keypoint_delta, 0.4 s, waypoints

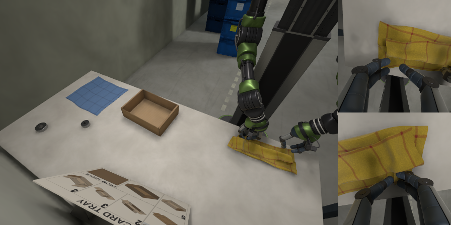R 378 675 418, -1 100 2, -83 -2 56, 5, tips 0 -11 145, 12 11 147, -12 11 147. L 527 633 337, -1 100 -2, -93 0 36, 19, tips 0 19 145, 12 -18 147, -12 -17 147. Base. Camera 693, -1 76 66, 100 2 0

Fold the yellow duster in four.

R500503501495499503504499497t500507500i500492500m500492500 L499510506488500508518499497t500508500i500492500m500492500 B500500500
